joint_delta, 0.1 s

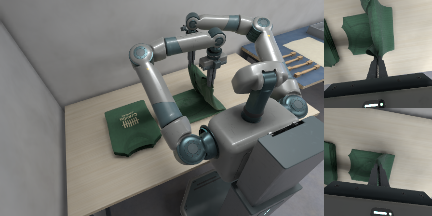R joints 117 19 -95 83 114 -96 -116, 620 -62 248, 0 0 -100, 0 -100 0, 5. L joints 118 9 -82 109 120 -91 103, 403 -62 248, 0 -1 -100, 0 -100 1, 4. Torso joints 559. Base. Camera -253 423 897, 67 -20 -72, -37 -92 -9

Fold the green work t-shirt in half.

R501475491490493490508495 L489529506532488521505496 B500500500
